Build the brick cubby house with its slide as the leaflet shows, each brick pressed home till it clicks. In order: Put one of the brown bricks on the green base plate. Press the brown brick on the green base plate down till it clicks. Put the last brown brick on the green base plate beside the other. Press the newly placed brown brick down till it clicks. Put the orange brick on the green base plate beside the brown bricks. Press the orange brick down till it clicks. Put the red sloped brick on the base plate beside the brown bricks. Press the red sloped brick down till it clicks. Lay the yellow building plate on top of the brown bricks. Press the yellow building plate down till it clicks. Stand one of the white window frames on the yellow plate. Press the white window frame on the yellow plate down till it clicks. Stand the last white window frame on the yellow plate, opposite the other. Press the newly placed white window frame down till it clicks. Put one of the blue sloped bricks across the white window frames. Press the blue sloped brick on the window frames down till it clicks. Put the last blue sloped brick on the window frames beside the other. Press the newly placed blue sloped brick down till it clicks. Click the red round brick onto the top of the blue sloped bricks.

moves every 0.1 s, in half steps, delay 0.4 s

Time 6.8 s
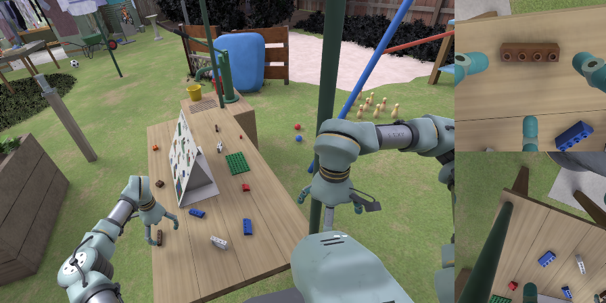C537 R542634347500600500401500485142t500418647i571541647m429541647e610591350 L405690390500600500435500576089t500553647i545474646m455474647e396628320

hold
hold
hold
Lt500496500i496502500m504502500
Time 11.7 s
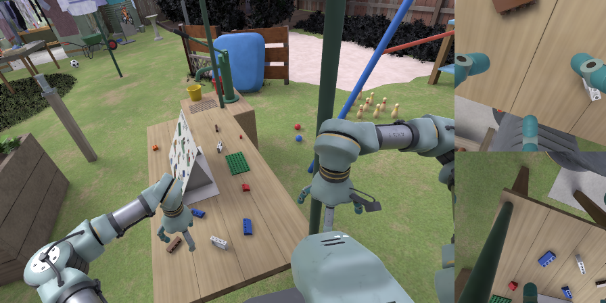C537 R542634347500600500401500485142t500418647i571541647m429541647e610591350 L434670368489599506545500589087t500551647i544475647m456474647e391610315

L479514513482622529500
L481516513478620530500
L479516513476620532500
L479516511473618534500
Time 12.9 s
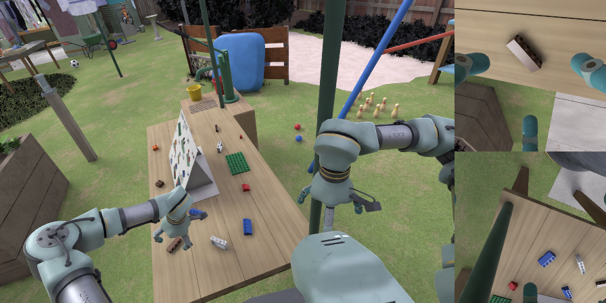C537 R542634347500600500401500485142t500418647i571541647m429541647e610591350 L425678374467593519561536430087t500551647i544475647m456474647e396598318

L492522503
L494518502
hold
hold
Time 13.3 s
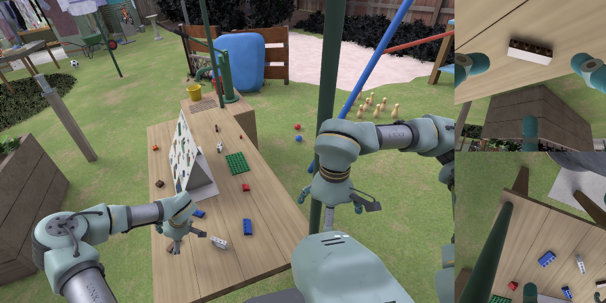C537 R542634347500600500401500485142t500418647i571541647m429541647e610591350 L422681376461589522510528404087t500551647i544475647m456474647e400594321

hold
L500498498
hold
L500496498e500506502
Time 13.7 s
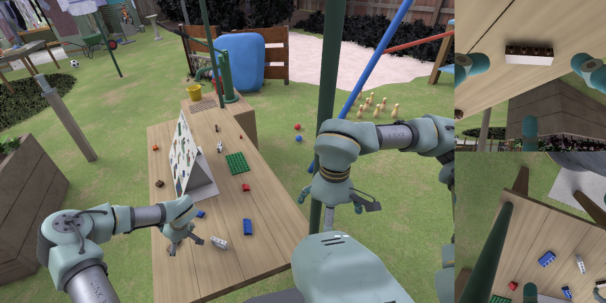C537 R542634347500600500401500485142t500418647i571541647m429541647e610591350 L421684377459588523496523403087t500551647i544475647m456474647e401595322

L498488500502500502500e498504500
L494478502504502506500
L483472509511506517500
L471474518518510527500
L460508525523512536500
L456546527523512538500
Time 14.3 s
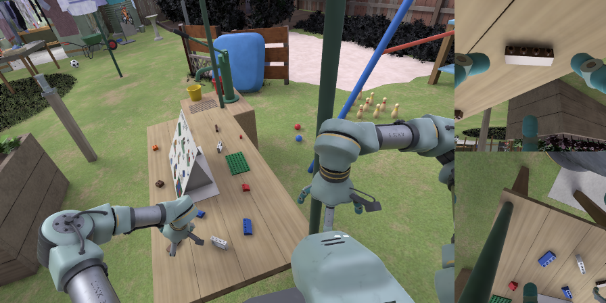C537 R542634347500600500401500485142t500418647i571541647m429541647e610591350 L421684377459588523496523403087t500551647i544475647m456474647e401596322

L464570521518510529500
L477572512
L490554505
L496536500
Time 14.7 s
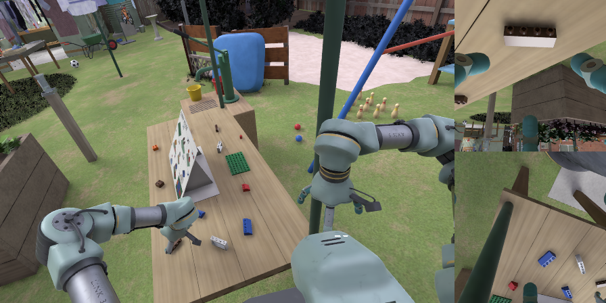C537 R542634347500600500401500485142t500418647i571541647m429541647e610591350 L417681379451582531489529405087t500551647i544475647m456474647e402594322

L500520498
hold
L502504498
hold
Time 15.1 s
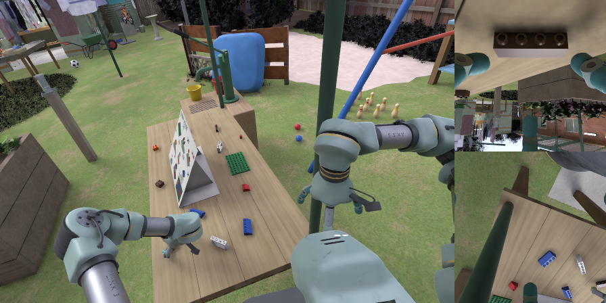C537 R542634347500600500401500485142t500418647i571541647m429541647e610591350 L413691382443572539481534408087t500551647i544474647m456474647e405601327

hold
Lt500496500i496502500m504502500
Lt500488500i490506500m510506500
Lt500499500i499501500m501501500
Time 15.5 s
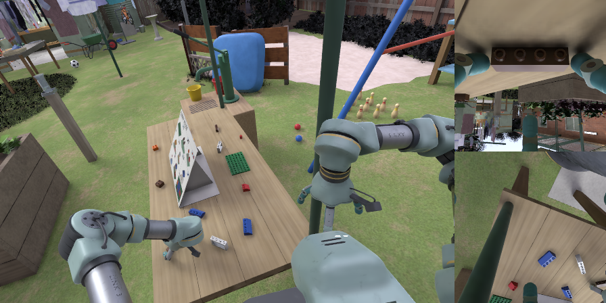C537 R542634347500600500401500485142t500418647i571541647m429541647e610591350 L412693382442572539481535408087t500551647i544474647m456474647e405603328

Lt500495499i494504499m506504499
Lt500496499i494504499m505503499
hold
Lt500494500i494504500m504502500
Lm503502500
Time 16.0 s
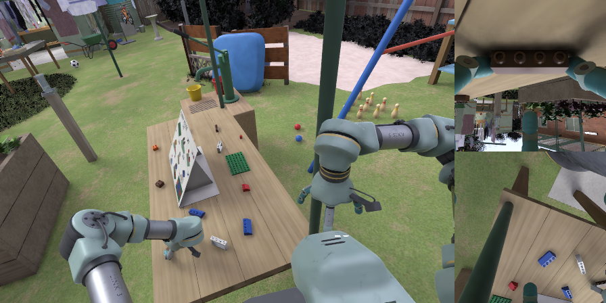C537 R542634347500600500401500485142t500418647i571541647m429541647e610591350 L413694382443572539481534408074t500544647i539477647m461478647e405603328

Li495506499
hold
hold
L500494498
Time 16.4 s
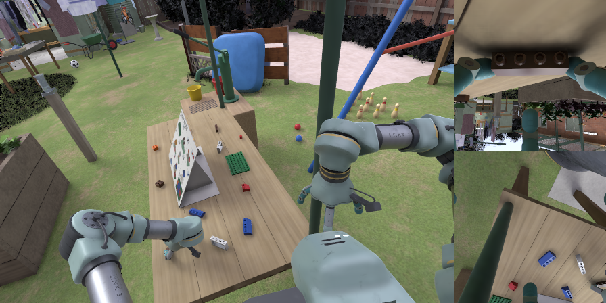C537 R542634347500600500401500485142t500418647i571541647m429541647e610591350 L413694382443572539481535408068t500543646i536477647m466481646e405603328

L500492498
L500486498i497507499
L500480498500498500500
L500462498500494494500
L500444500503488484500
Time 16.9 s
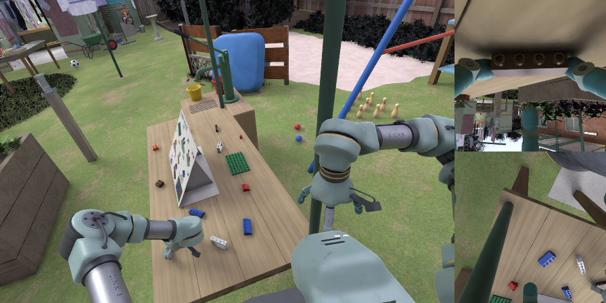C537 R542634347500600500401500485142t500418647i571541647m429541647e610591350 L412694382443572539481535408066t500543647i536477647m468482646e405603328

L500430502504472466500
L500428502506456448500
L500440504505442436500
L502458504503434430500
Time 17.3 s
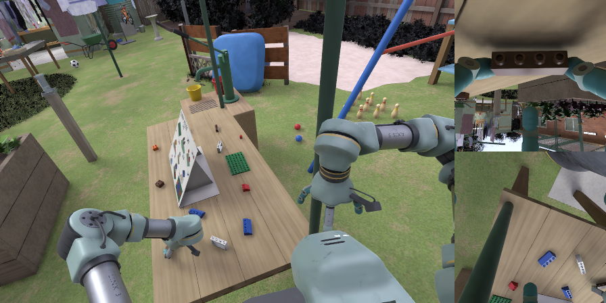C537 R542634347500600500401500485142t500418647i571541647m429541647e610591350 L412691382443572539482535408066t500543647i537477647m468482646e405601327

L502480506499430432500
L503500508495428433500
L502518506489426437500
L502534506484424441500
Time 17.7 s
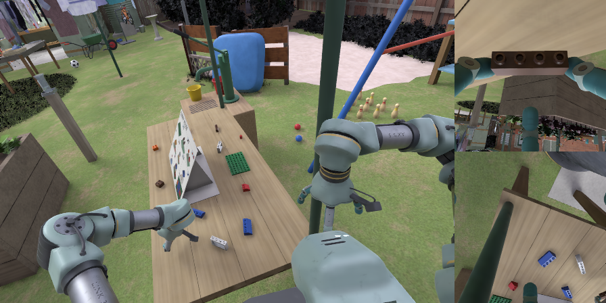C537 R542634347500600500401500485142t500418647i571541647m429541647e610591350 L413682382453583531507538408066t500543647i537477647m468482646e399597320

L502550506482428449500
L502562504481436457500
L504564502486456471500
L504560500
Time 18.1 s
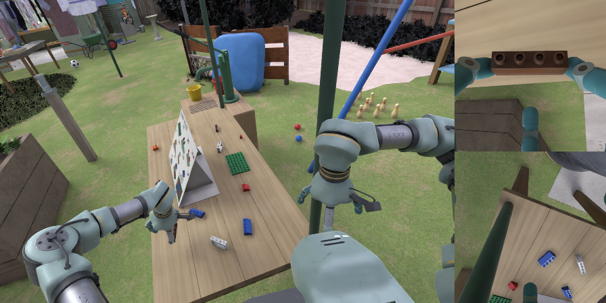C537 R542634347500600500401500485142t500418647i571541647m429541647e610591350 L414681383476596516551526418066t500543647i537477647m468482646e394602317

L502544498
L502530498
L500516498
L500508498
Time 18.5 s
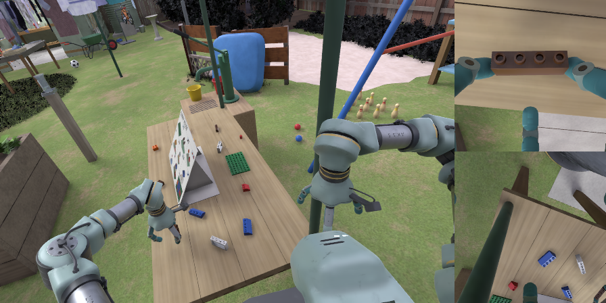C537 R542634347500600500401500485142t500418647i571541647m429541647e610591350 L414690384497600501580503440066t500543647i537477647m468482646e394611319

L498506498
L498506496
L496504496
L496502496
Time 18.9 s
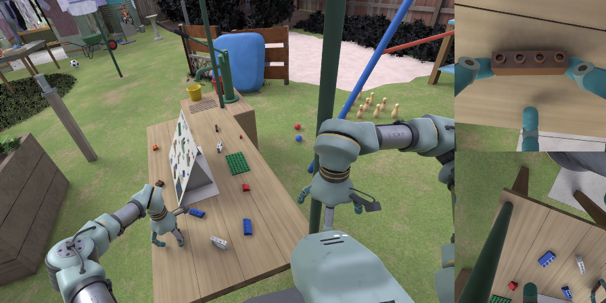C537 R542634347500600500401500485142t500418647i571541647m429541647e610591350 L415696384500600500583500444066t500543647i537477647m468482646e395615320

L496502496
L496502496
L494500496
L494500496
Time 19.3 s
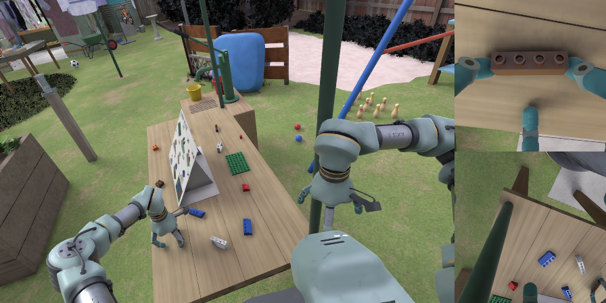C537 R542634347500600500401500485142t500418647i571541647m429541647e610591350 L414697384500600500583500444066t500543647i537477647m468482646e395615320

hold
L496500496
hold
hold
